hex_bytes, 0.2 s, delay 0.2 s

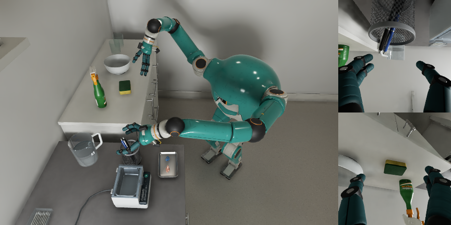R -172 642 1066, -41 89 -21, 46 0 -89, 126, tips 0 -75 146, 12 74 147, -12 74 147. L -187 684 564, -89 45 10, -11 0 -99, 95, tips 0 57 145, 12 -55 146, -12 -55 146. Camera 1570, 0 68 73, 100 0 0

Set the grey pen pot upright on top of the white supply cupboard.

8008008008008008000008008008008008008008008008008557E57EC7858967B424480080C801800800800800800800
